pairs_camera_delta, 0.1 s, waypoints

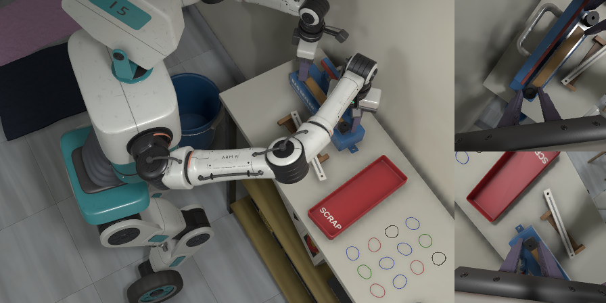R 321 -72 1788, 1 48 88, -97 -22 13, 37. L 221 -231 1876, 1 48 88, -26 85 -46, 37. Base. Camera 1620, -1 -48 -88

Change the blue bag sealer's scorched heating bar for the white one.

R: position x=+0 y=+0 z=+1 rotation rx=+0.0 ry=-0.6 rz=-1.0 grip=-37 | L: position x=+0 y=+1 z=+2 rotation rx=+0.0 ry=-1.0 rz=-1.8 grip=-37
